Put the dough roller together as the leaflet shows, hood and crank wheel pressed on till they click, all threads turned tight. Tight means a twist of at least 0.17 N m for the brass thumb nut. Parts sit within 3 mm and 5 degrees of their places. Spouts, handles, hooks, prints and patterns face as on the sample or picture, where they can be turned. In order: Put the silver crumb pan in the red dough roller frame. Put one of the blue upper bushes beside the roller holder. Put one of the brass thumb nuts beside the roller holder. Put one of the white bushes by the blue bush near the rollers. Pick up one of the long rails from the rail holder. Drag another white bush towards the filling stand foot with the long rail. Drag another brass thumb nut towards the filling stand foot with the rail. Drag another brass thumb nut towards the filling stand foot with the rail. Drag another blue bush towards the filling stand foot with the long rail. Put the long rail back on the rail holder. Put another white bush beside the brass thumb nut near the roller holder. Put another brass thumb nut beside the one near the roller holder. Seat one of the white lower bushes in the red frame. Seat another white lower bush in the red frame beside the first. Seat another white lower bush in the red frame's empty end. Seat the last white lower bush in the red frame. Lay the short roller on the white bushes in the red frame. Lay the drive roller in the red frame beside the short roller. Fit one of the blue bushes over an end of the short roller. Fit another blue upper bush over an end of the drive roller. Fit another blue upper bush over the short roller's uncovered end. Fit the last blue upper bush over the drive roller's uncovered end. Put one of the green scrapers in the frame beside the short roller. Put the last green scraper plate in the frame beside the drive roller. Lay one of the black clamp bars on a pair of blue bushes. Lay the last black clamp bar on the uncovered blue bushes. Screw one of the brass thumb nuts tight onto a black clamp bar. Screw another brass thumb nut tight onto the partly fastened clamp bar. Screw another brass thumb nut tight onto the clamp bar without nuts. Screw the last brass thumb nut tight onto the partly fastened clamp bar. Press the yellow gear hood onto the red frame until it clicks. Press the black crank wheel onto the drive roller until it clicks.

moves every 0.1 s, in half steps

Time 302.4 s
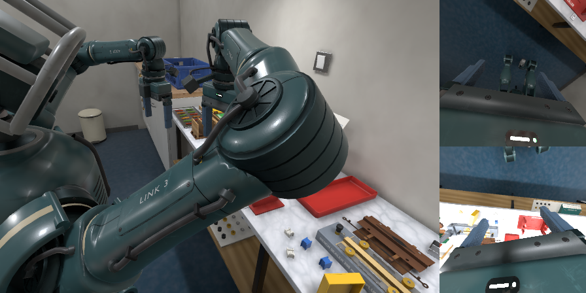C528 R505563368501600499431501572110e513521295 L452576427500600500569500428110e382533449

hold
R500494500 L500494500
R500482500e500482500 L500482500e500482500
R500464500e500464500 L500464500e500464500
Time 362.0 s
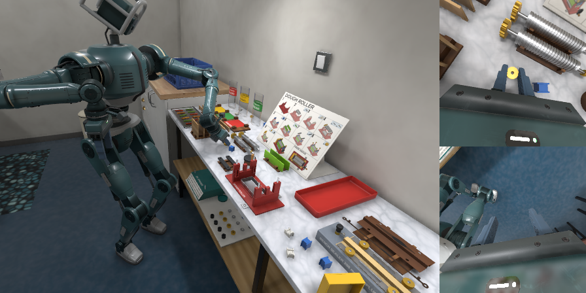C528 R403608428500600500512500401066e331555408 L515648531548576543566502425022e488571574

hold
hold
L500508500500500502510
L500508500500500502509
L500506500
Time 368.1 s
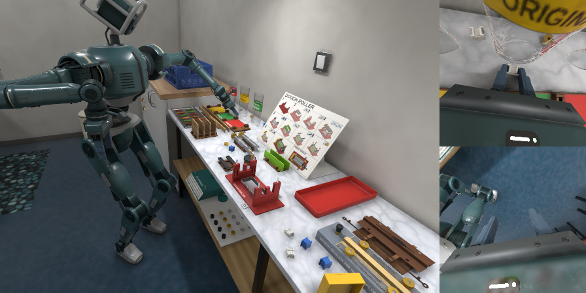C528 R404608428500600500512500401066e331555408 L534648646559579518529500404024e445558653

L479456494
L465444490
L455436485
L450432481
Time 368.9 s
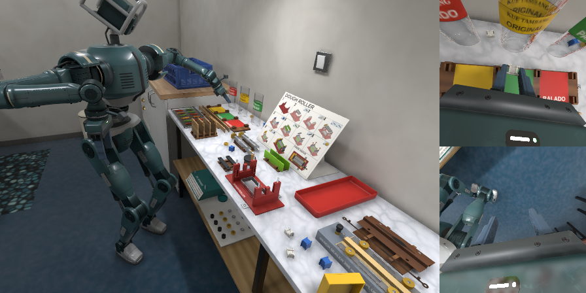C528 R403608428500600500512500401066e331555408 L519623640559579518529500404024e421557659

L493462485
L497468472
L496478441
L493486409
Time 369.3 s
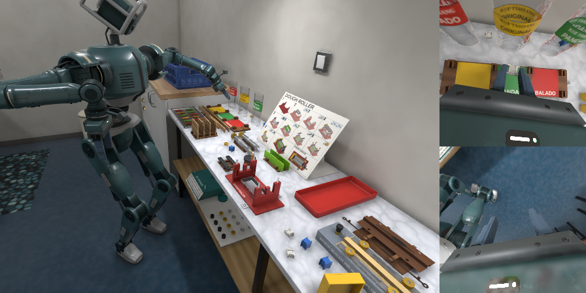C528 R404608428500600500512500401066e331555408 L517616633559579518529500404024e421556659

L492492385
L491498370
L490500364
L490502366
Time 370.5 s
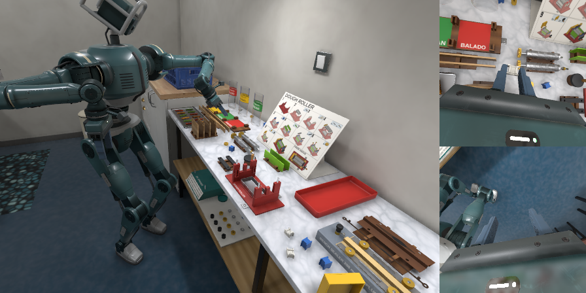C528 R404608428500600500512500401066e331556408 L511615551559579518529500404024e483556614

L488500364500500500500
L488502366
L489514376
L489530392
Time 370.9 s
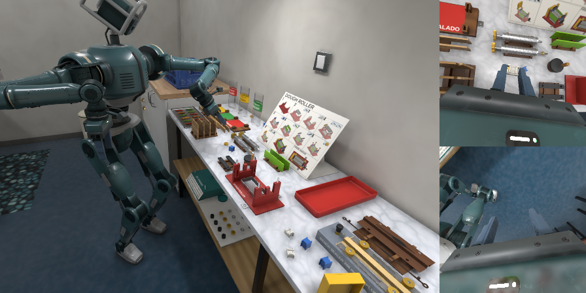C528 R404608428500600500512500401066e331556408 L508616523559579519530501404024e490559586

L492556421
L497578451
L500586478
L501582494
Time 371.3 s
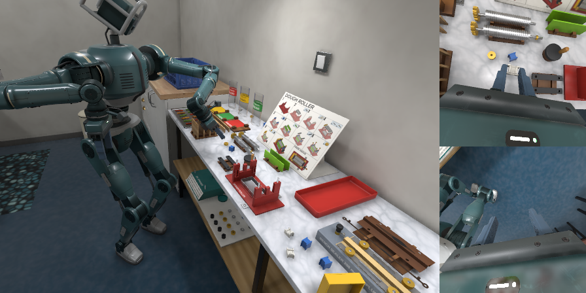C528 R404608428500600500512500401066e331556408 L507630511559579518529500404024e489567572

L500564500
L500542500
L500520500
hold
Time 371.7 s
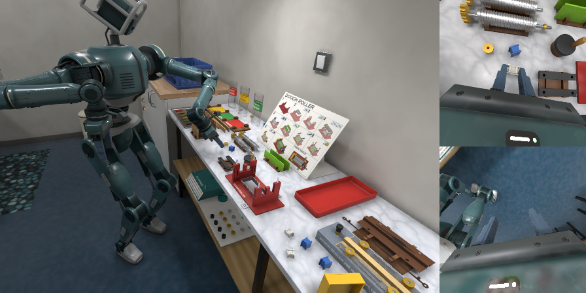C528 R404608428500600500512500401066e331556408 L507640511559579518529500404024e488572571

hold
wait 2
L500506500
L498516500500500498500
L496528500500500496500
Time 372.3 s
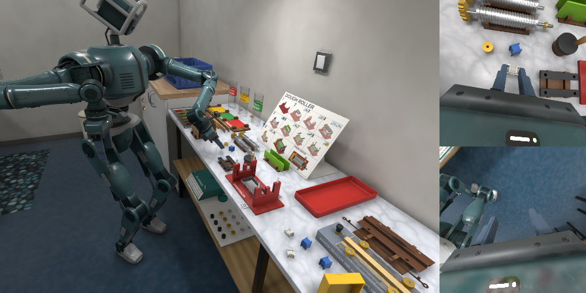C528 R404608428500600500512500401066e331556408 L507642511560578518529500404024e487573571

L496532498500500496500
L498526498
L500518500
L500516502
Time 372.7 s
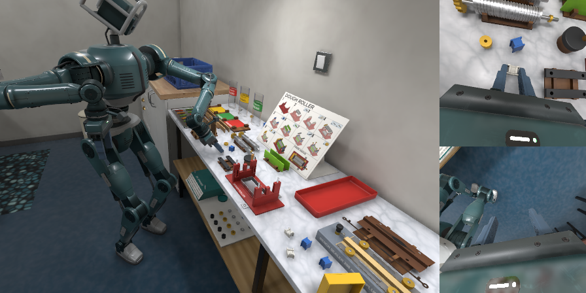C528 R404608428500600500512500401066e331556408 L507647511561577518529500404024e486576569

L500512500
L500508500
L500508500498500500500
hold
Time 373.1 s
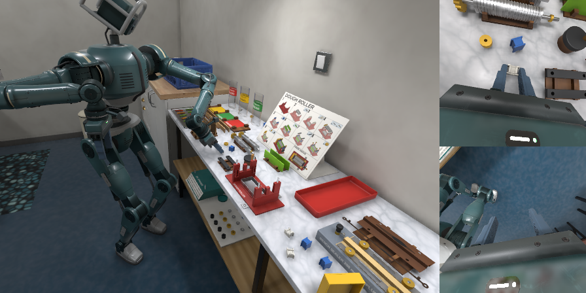C528 R403608428500600500512500401066e331556408 L507647511562577518529499404024e486576569

hold
L500508500500500502510
L500508500500500502509
hold
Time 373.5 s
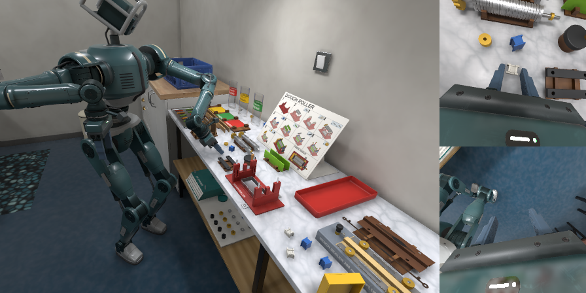C528 R403608428500600500512500401066e331556408 L507648511561577518529499404033e486577569

hold
L500502502
L492494499
L484480496
L475454491
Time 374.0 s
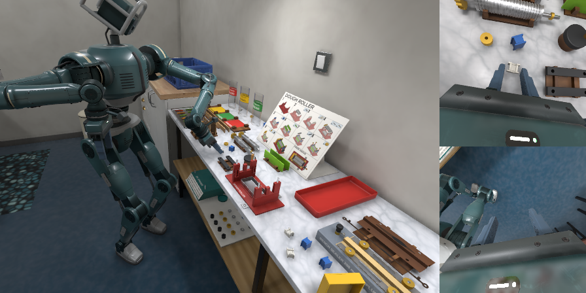C528 R404608428500600500512500401066e331556408 L505647511561577518529499404033e486576569

L469432491
L477406494
L490388501500498500487e513434507
L498396524498488504500e514416520
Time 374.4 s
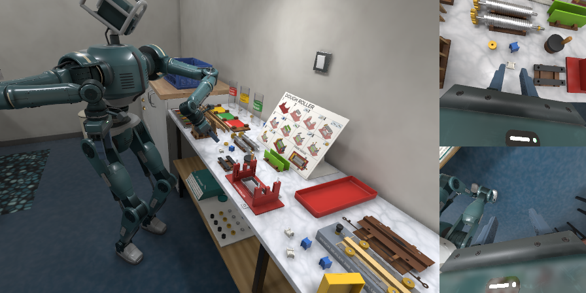C528 R404608428500600500512500401066e331556408 L501628510561577518530499404027e488566569

L497416550495476506500e512416535
L495446584491460509500e508418559
L494474614487448513500e503444585
L492492634486438515500
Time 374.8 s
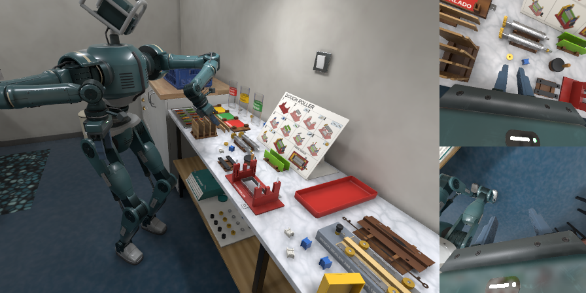C528 R403608428500600500512500401066e331556408 L500615526550582527553495415020e490550581

L491502642486434515500
L491504642489432513500
L489504642493430511500
L489502642497430508500
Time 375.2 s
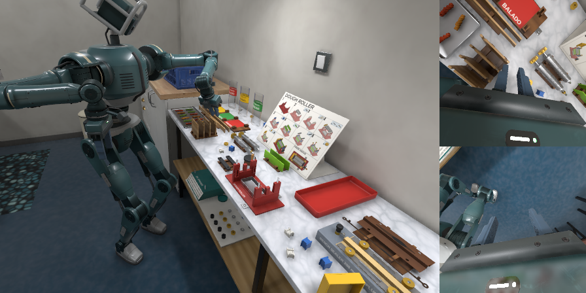C528 R404608428500600500512500401066e331556408 L497616555526589538587496451020e486552608

L489500642501432506500
L489500642506432505500
L490500640510432505500
L490504638514432503500e440500576
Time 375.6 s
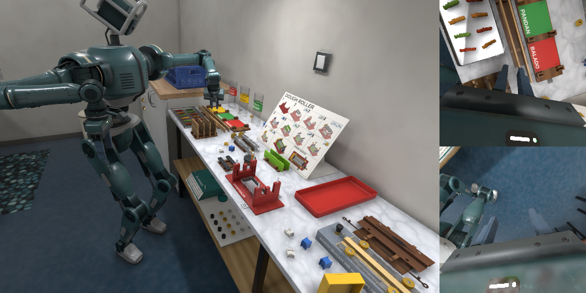C528 R404608428500600500512500401066e331556408 L495616585501588548600500499020e474554630

L491510630514436503500
L493530606512448503500
L494556580510462503500
L497574546506478501500
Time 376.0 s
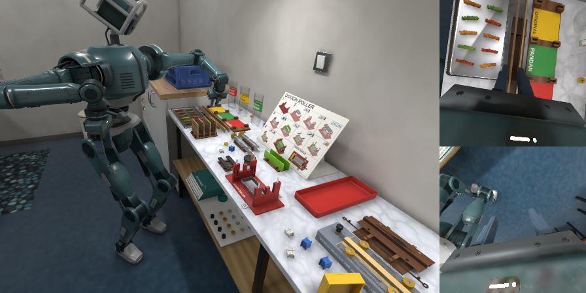C528 R403608428500600500512500401066e331556408 L493622607479584551593501537020e465556640

L498578522504490500500
L500562504
L500540500
L502518498
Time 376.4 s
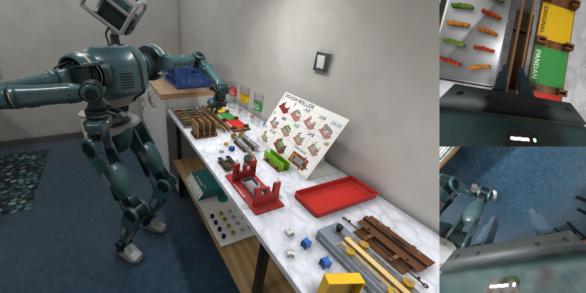C528 R404608428500600500512500401066e331556408 L493635610477583551591500541020e466559638

L500506498
hold
L500500500
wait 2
L498508498
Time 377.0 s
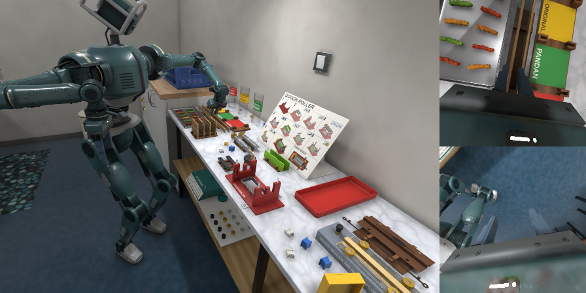C528 R404608428500600500512500401066e331556408 L493636610477583551591500541020e467559638

L497516494
L497524494
L498526496
L498528498
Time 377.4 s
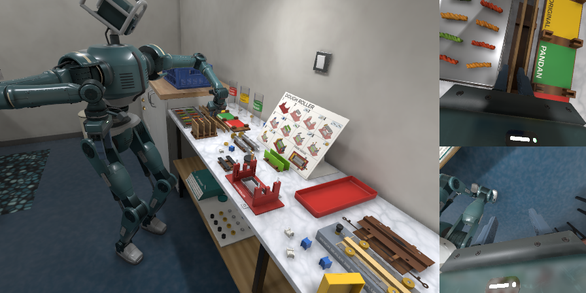C528 R404608428500600500512500401066e331556408 L492640609477583551591500541020e468560637

L500526500
L500522500
L500518500
L500512500
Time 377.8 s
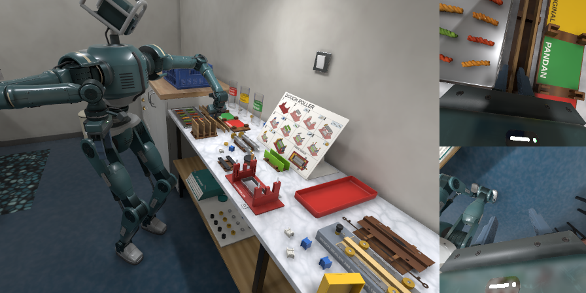C528 R404608428500600500512500401066e331556408 L492645609477583551591500541020e469562635

hold
hold
L500498500500500500480
hold
hold
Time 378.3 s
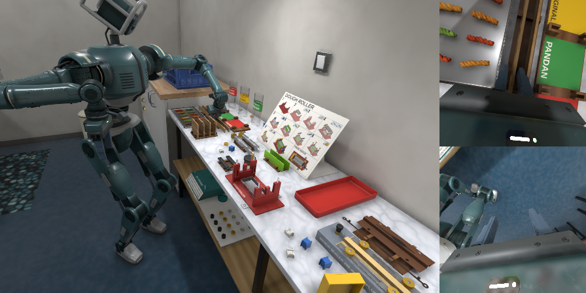C528 R404608428500600500512500401066e331556408 L492645609477583551591500541019e469562635

hold
hold
hold
hold
hold
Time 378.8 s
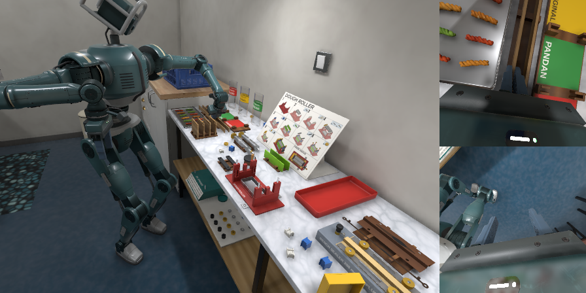C528 R404608428500600500512500401066e331556408 L493645609477583551591500541004e469562635

L498488498
L498474500
L498458502498500500500
L497448506498500498500
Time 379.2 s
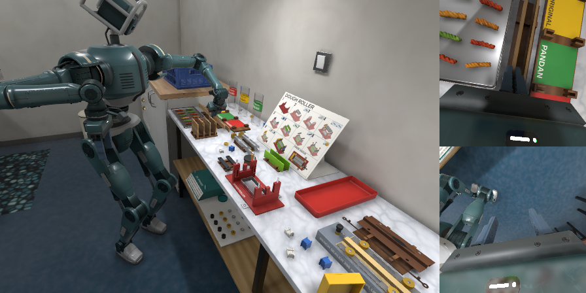C528 R404608428500600500512500401066e331556408 L492639610477583551591500541004e468560637

L501440512493500493500
L504434519485500490500
L505418533474502481500
L506402543464502474500
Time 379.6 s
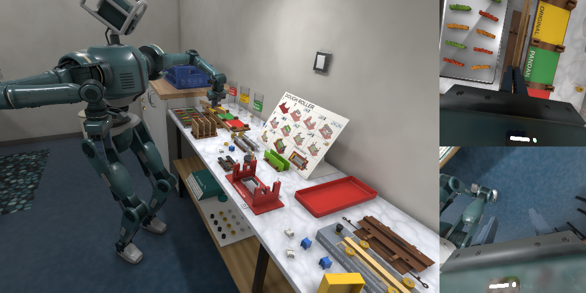C528 R404608428500600500512500401066e331556408 L493623614487592538592496540004e456557647

L507392549459502470500
L509390549459502470500e374518547
L511396547459504470500e388532533
L511402547457504469500e410538517
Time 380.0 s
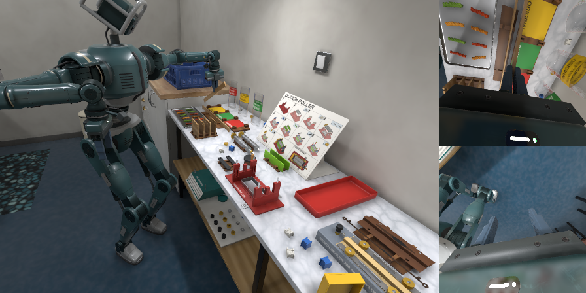C528 R404608428500600500512500401066e331556408 L495601624510599508591488541004e430559658

L515410550457502469500e427536509
L517418550459502470500e445534502
L521428552459502470500e458532500
L523436553457504469500e472532497
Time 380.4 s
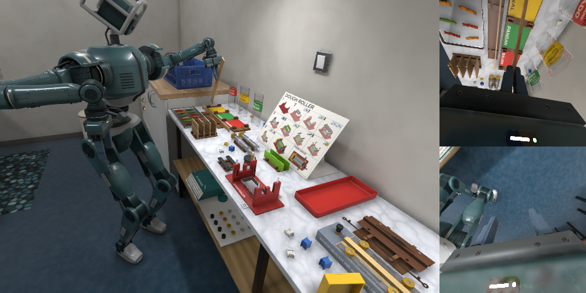C528 R404608428500600500512500401066e331556408 L499584635531592477588481544004e417567659

L526446555457504469500e486532495
L528452555457502467500
L530458557457502467500
L532462558459502470500
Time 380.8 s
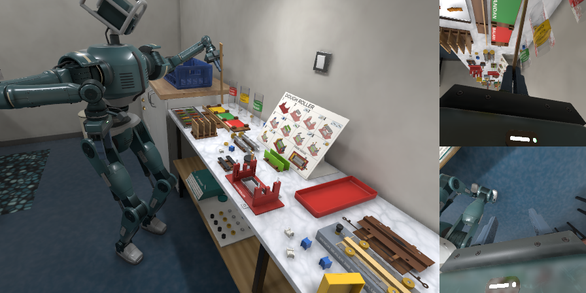C528 R404608428500600500512500401066e331556408 L505574647549571449584476549004e415573658

L540470556463502472500
L549478553470502477500
L558490546481500486500e553486497
L560504538489500493500e559478496
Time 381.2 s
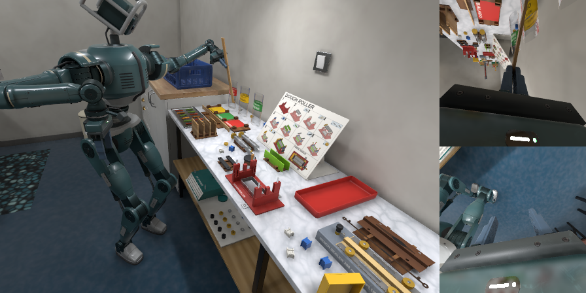C528 R403608428500600500512500401066e331556408 L516571658557552437581475552004e423572657

L561512532
L561516528
L564518527
L562520524
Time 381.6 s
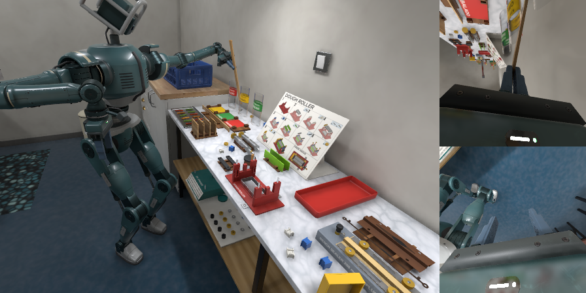C528 R404608428500600500512500401066e331556408 L529574664557551436581475553004e436564656

L544526519
L525536515
L511542509
L504540504
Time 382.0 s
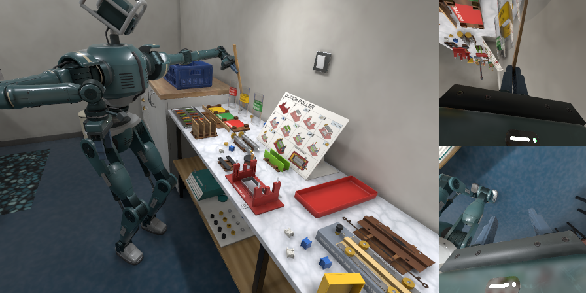C528 R404608428500600500512500401066e331556408 L534581666558551436581475553004e444558653

L500532500
L498522500
L500516500
L500514500
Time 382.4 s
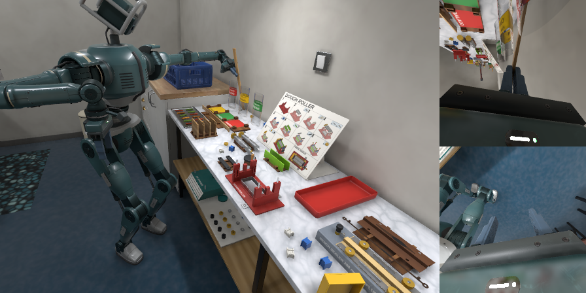C528 R404608428500600500512500401066e331556408 L534586666558551436581475553004e444558653

L500508500
hold
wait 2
L500504500
L500506500
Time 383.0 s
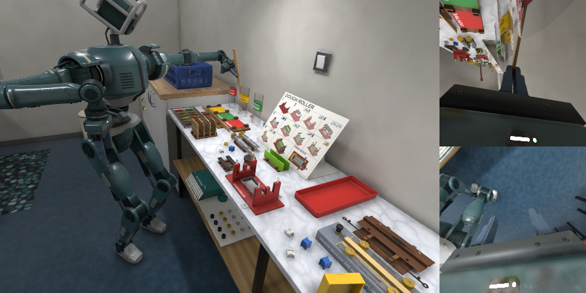C528 R404608428500600500512500401066e331556408 L534587666558551436581475553004e444558653

L500508500
L502510500
hold
hold
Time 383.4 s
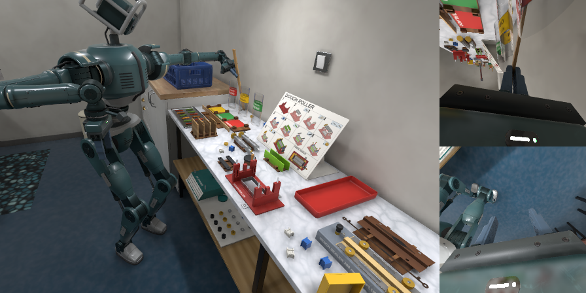C528 R403608428500600500512500401066e331556408 L534587666558551436581474553004e444558653

hold
L498500502
L496494500
L486492495
L475494487
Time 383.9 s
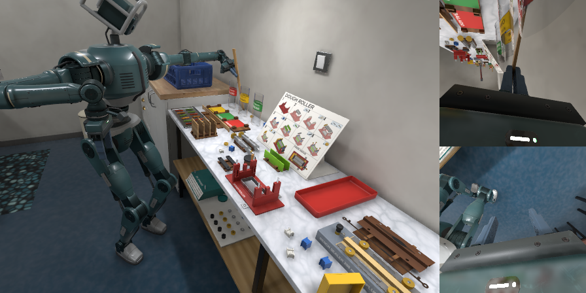C528 R404608428500600500512500401066e331556408 L533586665557551436581475553004e442560654

L467496487e446540513
L465498486
L465498484
L465500484
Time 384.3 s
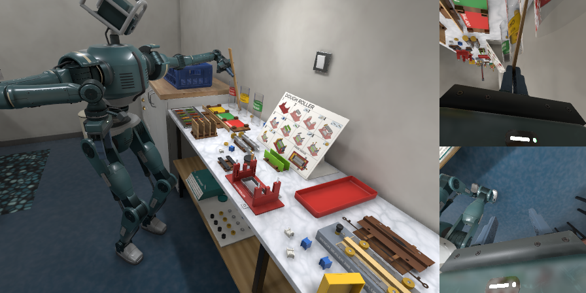C528 R404608428500600500512500401066e331556408 L526586662558551436581475553004e431567657

L465500484
L465500484
L465500484
L467498485
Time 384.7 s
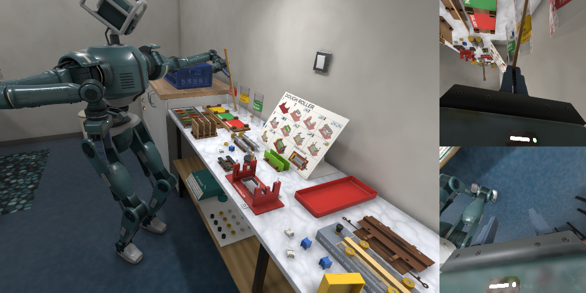C528 R404608428500600500512500401066e331556408 L518586659558551436581475553004e422571658

L477496490
L490490495
L500476500
L502460500
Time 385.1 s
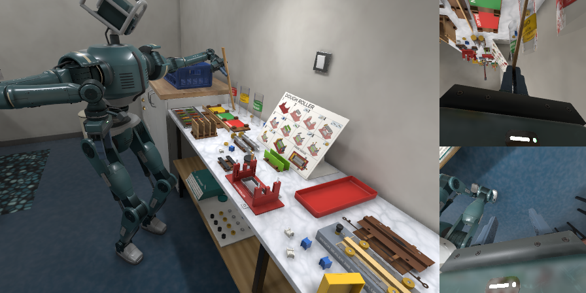C528 R404608428500600500512500401066e331556408 L515583658558551436581475553004e419572658

L496446498
L487438493500504500500e506490501
L464442482502512500500e498500500
L449452471504514502500
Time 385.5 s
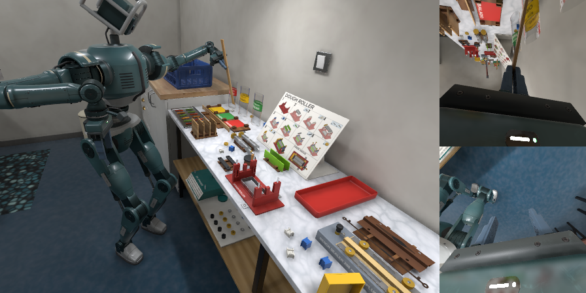C528 R404608428500600500512500401066e331556408 L512571656555552434583475550004e420570658

L466466460502498504500
L495476453498478504500
L521486454492460503500
L537490458490450503500
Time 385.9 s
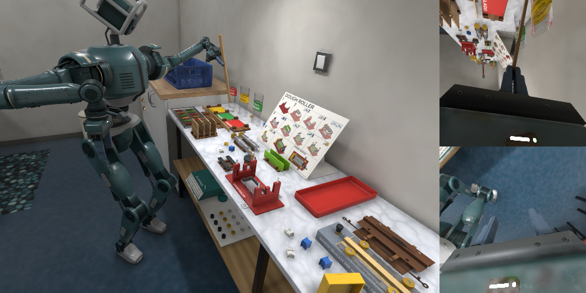C528 R404608428500600500512500401066e331556408 L510566647562553442576477561004e413572658

L542492460490448503500e472502499
L544494460490446503500e484494500
L542494462490448503500e490484503
L538494464490450503500e504474504
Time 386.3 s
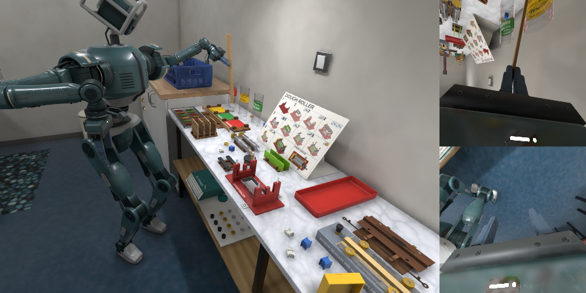C528 R404608428500600500512500401066e331556408 L519565639579551466548484586004e408570658

L534494467492454503500
L533494469492456503500
L533496469492456503500
L534496467490454503500
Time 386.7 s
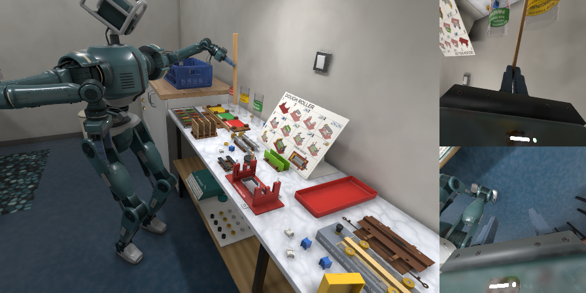C528 R404608428500600500512500401066e331556408 L526564632585552490518490598004e413564659

L534496467490452503500
L536496467490450503500
L543498470492448503500
L551502475492450503500
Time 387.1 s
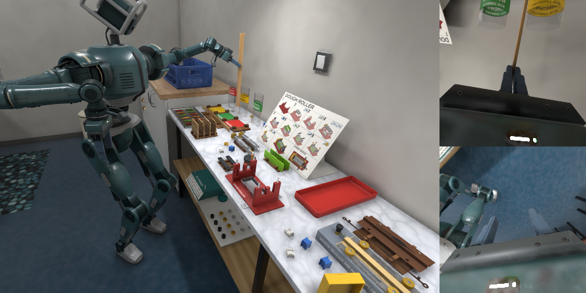C528 R403608428500600500512500401066e331556408 L534563625583554516483496598004e431558658

L562510486492458501500
L570516501494468501500
L577524518496480502500
L580528528
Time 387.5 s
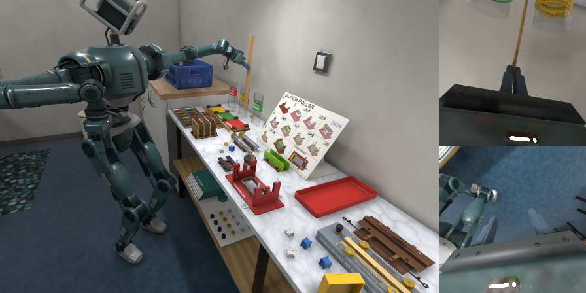C528 R404608428500600500512500401066e331556408 L548566625576556534460500592004e449554651

L574528538
L562526543500500498500
L539520548
L517514552
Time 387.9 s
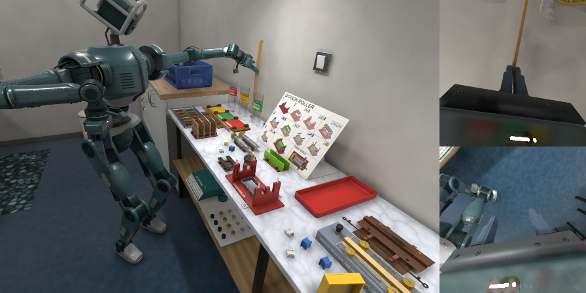C528 R404608428500600500512500401066e331556408 L561572633575556535458500591004e454554648

L494510554
L483512547
L484518535
L490524519
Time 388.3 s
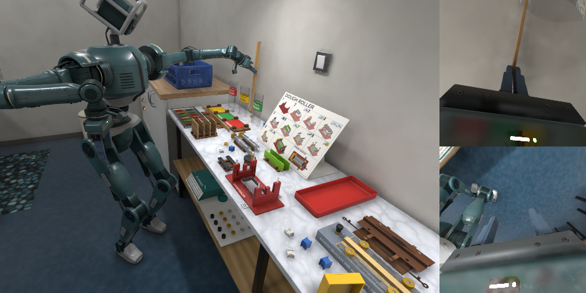C528 R403608428500600500512500401066e331556408 L559574643576556534459500591004e448554651

L495530508
L498532502
L502530498
L505524494
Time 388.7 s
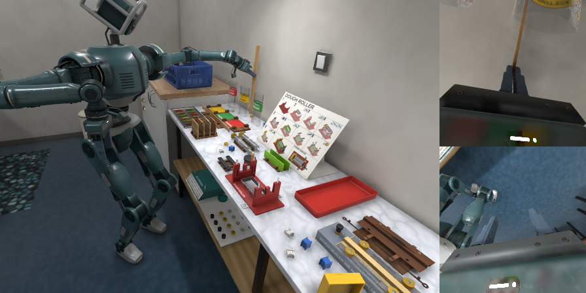C528 R404608428500600500512500401066e331556408 L559581643576556534459500591004e447555652

L507518487
L510512479
L515504473
L515500471
